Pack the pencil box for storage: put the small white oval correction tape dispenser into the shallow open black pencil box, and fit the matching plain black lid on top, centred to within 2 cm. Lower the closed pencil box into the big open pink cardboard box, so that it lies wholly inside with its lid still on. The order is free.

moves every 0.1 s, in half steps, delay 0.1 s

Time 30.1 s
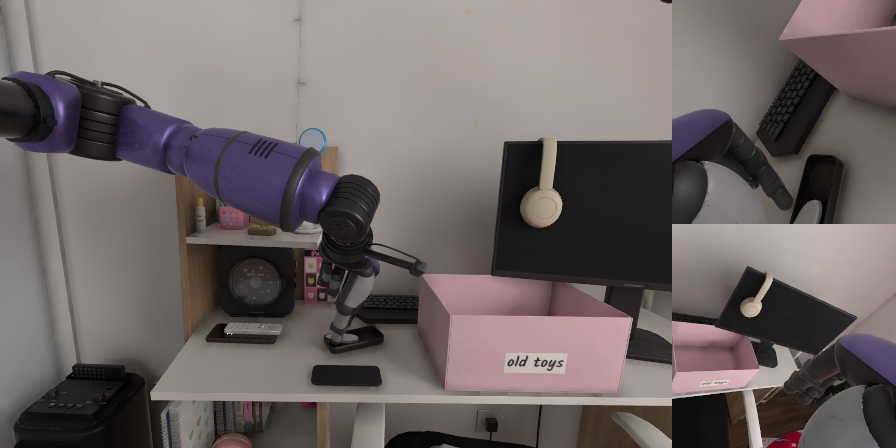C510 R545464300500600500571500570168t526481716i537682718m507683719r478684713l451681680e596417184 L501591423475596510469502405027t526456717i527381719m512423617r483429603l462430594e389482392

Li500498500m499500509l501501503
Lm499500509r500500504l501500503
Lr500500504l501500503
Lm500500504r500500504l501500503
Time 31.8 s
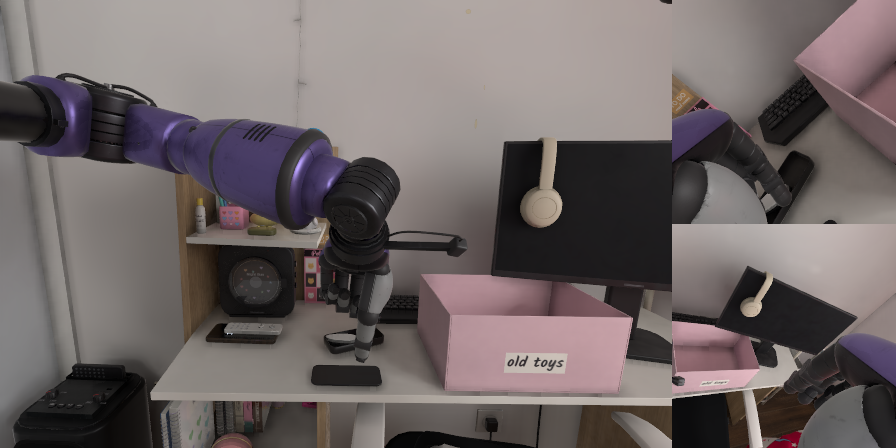C510 R545464300500600500571500570168t526481716i537682718m507683719r478684713l451681680e596417184 L511585397498600504496504400029t526457717i527378719m511424629r483430615l463432605e395485392

L502502484494496496500
hold
hold
hold
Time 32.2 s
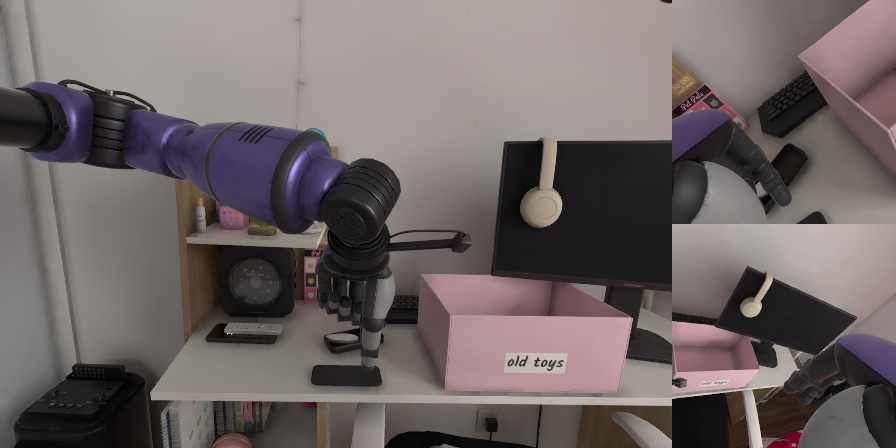C510 R545464300500600500571500570168t526481716i537682718m507683719r478684713l451681680e596417184 L512586395501600502499502400029t526457717i527378719m511424629r483430615l463432605e395486392

L497512497
L494526496e520516496
L492538497e518520497
L492538497500500500500
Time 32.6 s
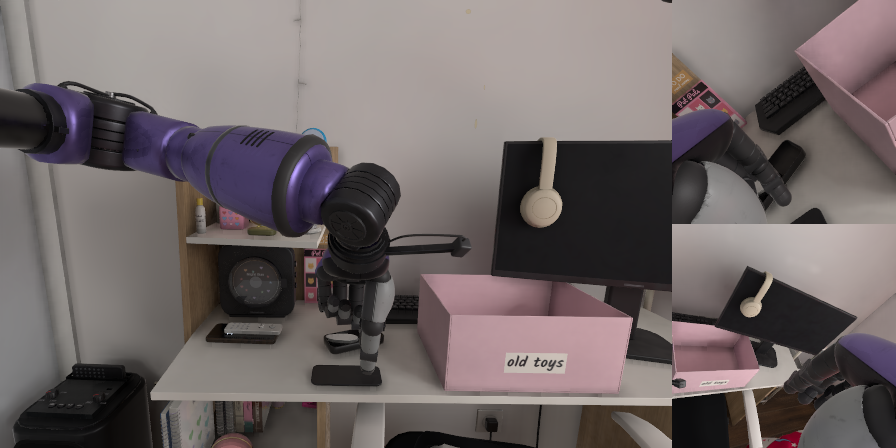C510 R545464300500600500571500570168t526481716i537682718m507683719r478684713l451681680e596417184 L511590395500600501499501400029t526457717i527378719m511424629r483430615l463432605e395488392

L492532497
L495520498
hold
L497500497
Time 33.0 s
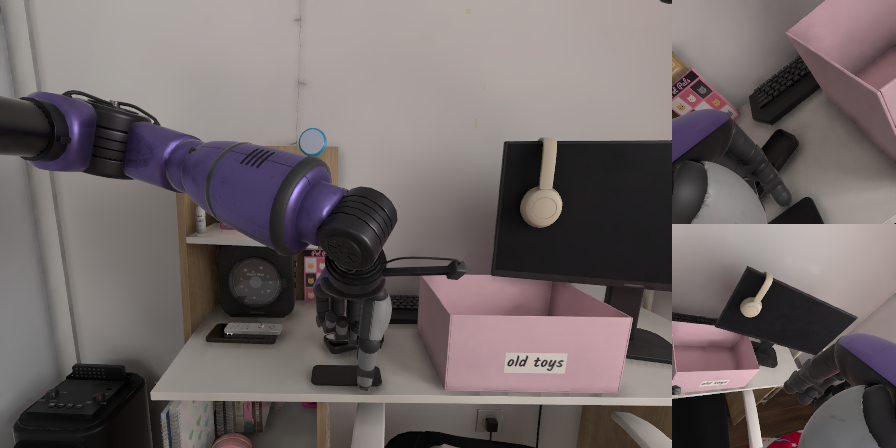C510 R545464300500600500571500570168t526481716i537682718m507683719r478684713l451681680e596417184 L510596394500600501499501400029t526457717i527378719m511424629r483430615l463432605e395491392

hold
hold
Lt501497500i500503500
Lt501496500i500504500
